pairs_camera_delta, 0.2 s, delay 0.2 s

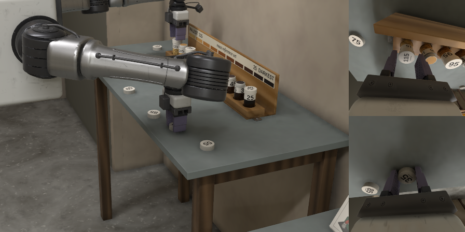R 5 24 1620, -1 91 41, 39 38 -84, 38. L 13 -316 2166, -1 91 40, 39 38 -84, 44. Base. Camera 1518, 1 -91 -41

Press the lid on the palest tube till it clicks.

R: position x=+0 y=+0 z=+0 grip=-10 | L: position x=+0 y=+0 z=+0 grip=-24 | base forward=+0 left=+0 turn_left=+0.0
